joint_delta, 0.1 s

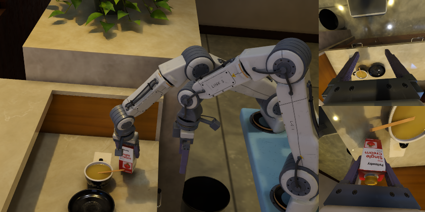R joints -13 58 79 -24 56 134, 766 -161 89, -10 -37 -92, 97 -26 0, 55. L joints -27 14 121 0 44 27, 590 30 240, 0 0 -100, 0 100 0, 80. Torso joints 767. Camera 714 1040 1129, -3 -82 -56, -100 -2 8

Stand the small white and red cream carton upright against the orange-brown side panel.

R508468508504521482490
